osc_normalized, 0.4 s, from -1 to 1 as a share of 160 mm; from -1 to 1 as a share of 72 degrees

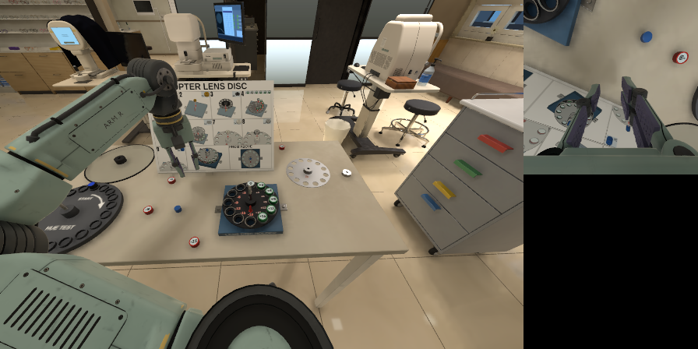R 651 213 84, -1 -1 -100, -45 89 0, 35. Base. Camera 238 -2 435, 72 -2 -69, -3 -100 0

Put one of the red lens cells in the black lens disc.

[0.085, 0.414, -0.137, -0.001, -0.001, -0.052, 0.42, 0.000, 0.000, 0.000]
